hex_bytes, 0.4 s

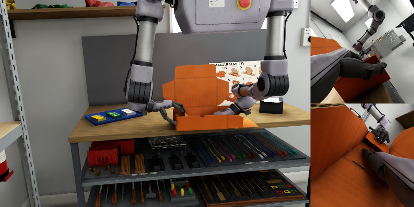R 295 459 1212, -27 96 -4, -96 -27 -2, 33, tips 55 104 74, 31 146 93, 5 158 96, -21 149 92, -44 123 84. L 94 369 1196, 62 78 4, -78 62 -6, 38, tips 78 -30 107, 24 -81 125, 5 -84 125, -14 -85 122, -39 -101 104. Base. Camera 1214, -1 23 97, 100 4 0

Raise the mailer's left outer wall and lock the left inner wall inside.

800800800800800800D2C8008008007FC7E48188007CD8258017F38098057F281A7D986886249282D852A26800800800800800800800800800800800800800800800800800800
